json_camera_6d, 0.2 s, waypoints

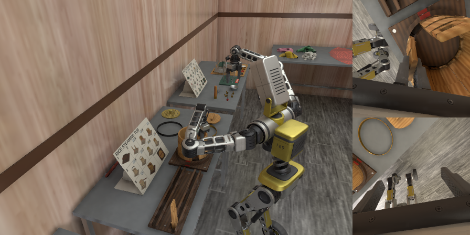R 410 -274 1886, 4 87 50, 76 -35 54, 110. L 153 132 1633, 4 87 49, -53 -40 75, 10. Base. Camera 1117, -4 -87 -50
{"right": {"position": [0.410, -0.274, 1.886], "rotation": [-0.643, -0.358, 0.677, 0.765, -0.347, 0.543], "gripper": 0.110}, "left": {"position": [0.153, 0.132, 1.633], "rotation": [-0.849, 0.290, -0.441, -0.526, -0.400, 0.750], "gripper": 0.010}, "base": [0.000, 0.000, 0.000]}

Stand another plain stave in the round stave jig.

{"right": {"position": [0.410, -0.274, 1.886], "rotation": [-0.643, -0.358, 0.677, 0.765, -0.347, 0.543], "gripper": 0.110}, "left": {"position": [0.153, 0.135, 1.638], "rotation": [-0.854, 0.282, -0.438, -0.519, -0.409, 0.750], "gripper": 0.000}, "base": [0.000, 0.000, 0.000]}
